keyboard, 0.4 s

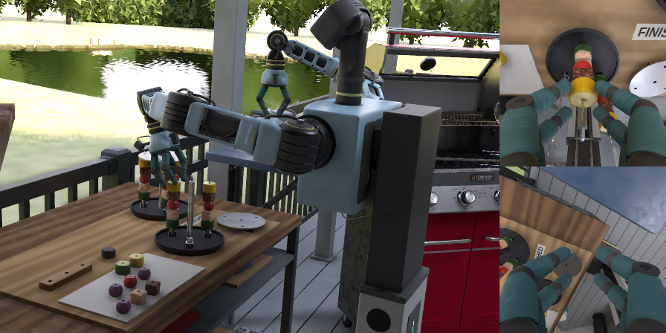R 91 301 1993, 0 100 0, 100 0 -2, 27, tips 19 -22 131, 19 22 131, -19 22 131, -19 -22 131. L -181 453 1654, 31 94 -14, 42 0 91, 26, tips 19 21 131, 19 -21 131, -19 -21 131, -19 21 131. Base. Camera 639, 1 24 97, 100 -6 0

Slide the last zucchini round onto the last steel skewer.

L> a9 r45 s26 q20 z5 thumb 0 2 0 index 0 -3 0 middle 0 -2 0 ring 0 3 0
